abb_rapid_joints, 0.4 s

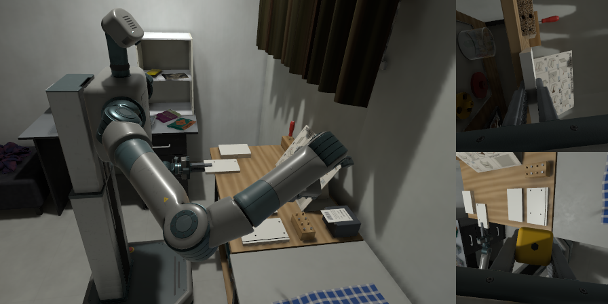R joints 64 63 -39 90 -71 103 -142, 572 -408 393, 0 54 -84, -14 -83 -54, 42. L joints -35 8 7 101 -1 23 -79, 408 338 9, 100 1 -1, 1 0 100, 16. Torso joints 753. Base. Camera 263 -1051 909, 15 86 -50, 99 -15 4
T_ROB_R: MoveAbsJ [63.6,63.1,-38.7,90.0,-71.1,103.0,-142.5], vmax, fine, tool0;
T_ROB_R: g_MoveTo 41.8;
T_ROB_L: MoveAbsJ [-35.1,8.1,6.6,101.1,-0.9,23.3,-78.6], vmax, fine, tool0;
T_ROB_L: g_MoveTo 15.6;
Set_torso [752.7];
Set_base [0.0,0.0,0.0];

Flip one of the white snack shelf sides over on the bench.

T_ROB_R: MoveAbsJ [63.6,63.1,-38.6,90.0,-71.1,103.0,-142.5], vmax, fine, tool0;
T_ROB_R: g_MoveTo 31.8;
T_ROB_L: MoveAbsJ [-37.6,8.9,4.8,109.7,7.0,20.4,-67.8], vmax, fine, tool0;
T_ROB_L: g_MoveTo 0.0;
